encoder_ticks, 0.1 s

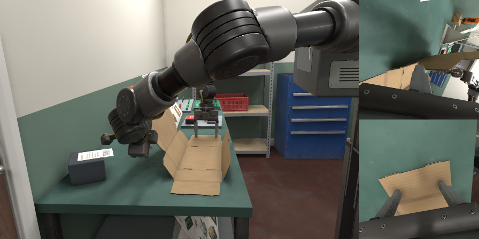R joints 89 33 -123 100 -48 -2 63, 493 -219 16, 0 18 -98, -100 -3 0, 85. L joints 86 46 -119 76 -12 45 -32, 607 241 128, 8 -83 -55, 3 -55 84, 0. Torso joints 813. Base. Camera 329 951 396, 24 -94 -24, -97 -23 -4
3059,2420,653,3186,1500,2026,2768,85,3028,2566,693,2912,1911,2556,1689,0,813,0,0,2048

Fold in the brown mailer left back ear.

3050,2420,651,3180,1505,2021,2765,85,3031,2522,643,2894,1867,2499,1661,0,812,0,0,2048
